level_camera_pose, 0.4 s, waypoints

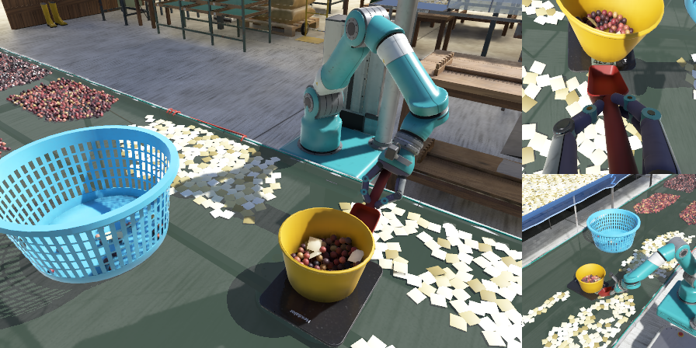R 236 508 661, -49 78 -39, -76 -17 63, 10, tips 0 -12 121, 10 9 122, -10 16 122. Camera 608, -1 55 83, 100 2 0
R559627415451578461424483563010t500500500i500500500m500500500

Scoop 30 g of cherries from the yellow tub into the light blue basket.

R555627411451578461424483563000t500518491i500494497m500475486
